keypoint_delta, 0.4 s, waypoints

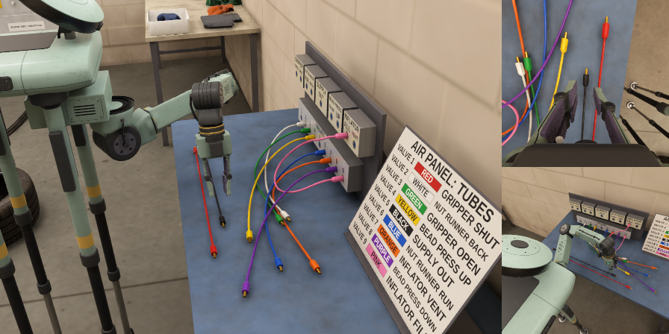R -110 700 1146, 6 98 -20, -97 1 -25, 28. Base. Camera 800, -2 49 87, 100 4 0

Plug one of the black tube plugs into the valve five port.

R503580499497499495496499500 B500500500
